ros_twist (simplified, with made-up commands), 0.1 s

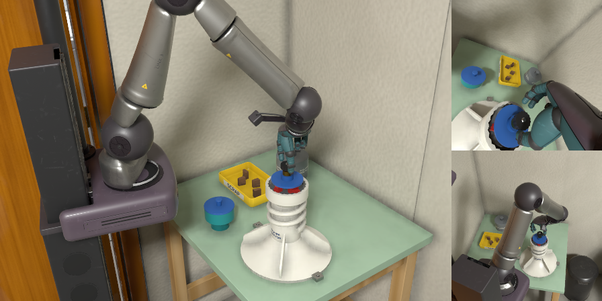R 442 -15 919, 0 0 -100, 24 97 0, 49, tips 10 14 124, 24 77 125, 6 78 125, -10 40 66, -21 39 59. Base. Camera -4 -1044 1577, 24 84 -48, 96 -29 -4

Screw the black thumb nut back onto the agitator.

twist: {linear: {x: 0.000, y: 0.000, z: 0.000}, angular: {x: 0.00, y: 0.00, z: 0.00}}
gripper: {position: 0.052}
thumb: {thumb_x: 0.017, thumb_y: 0.009, thumb_z: -0.002}
index: {index_x: 0.000, index_y: 0.000, index_z: 0.000}
middle: {middle_x: 0.000, middle_y: 0.000, middle_z: 0.000}
ring: {ring_x: 0.000, ring_y: 0.000, ring_z: 0.000}
little: {little_x: 0.000, little_y: 0.000, little_z: 0.000}
cmd_vel: {linear: {x: -0.003, y: -0.002}, angular: {z: 0.00}}
